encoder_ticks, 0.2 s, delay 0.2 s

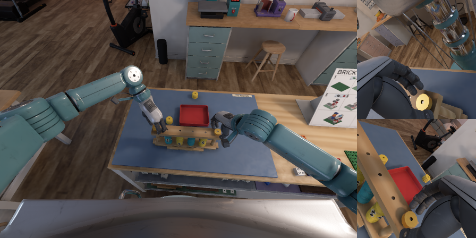R joints 21 42 -45 123 21 -71 38, 397 -166 165, 0 0 -100, 95 31 -1, 37, tips 15 21 124, 24 72 125, 7 73 125. L joints 61 24 -74 71 100 -83 -93, 418 97 165, 0 0 -100, 68 74 0, 38, tips 16 -20 124, 24 -73 125, 7 -73 125. Torso joints 448. Base. Head 0 56. Camera 100 0 693, 56 0 -83, 0 -100 0
2282,2530,1534,3445,2286,1239,2485,37,15,21,124,24,72,125,7,73,125,2747,2322,1203,2852,3187,1105,990,38,16,-20,124,24,-73,125,7,-73,125,448,0,0,2048,2047,2685

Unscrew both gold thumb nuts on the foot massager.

2241,2254,1560,3376,1889,823,2893,26,15,27,124,24,67,125,7,68,125,2834,2122,1068,2638,3121,850,456,24,16,-28,124,24,-65,125,7,-65,125,449,0,0,2048,2046,2685
